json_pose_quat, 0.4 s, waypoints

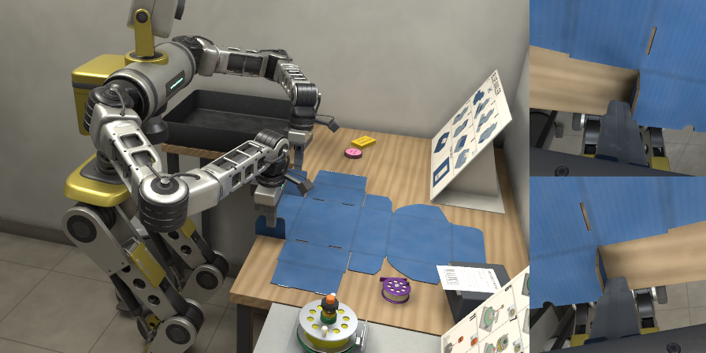R 392 -141 64, 0 15 -99, -4 -99 -15, 0. L 402 128 64, 0 -14 -99, -4 -99 14, 0. Base. Camera 625 -1218 775, -20 86 -47, 97 24 3
{"right": {"position": [0.392, -0.141, 0.064], "rotation": [0.074, -0.997, 0.018, 0.000], "gripper": 0.000}, "left": {"position": [0.402, 0.128, 0.064], "rotation": [0.072, 0.997, -0.019, 0.001], "gripper": 0.000}, "base": [0.000, 0.000, 0.000]}

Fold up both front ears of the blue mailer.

{"right": {"position": [0.393, -0.100, 0.059], "rotation": [0.125, -0.992, 0.017, -0.003], "gripper": 0.001}, "left": {"position": [0.400, 0.087, 0.060], "rotation": [0.123, 0.992, -0.019, -0.003]}}
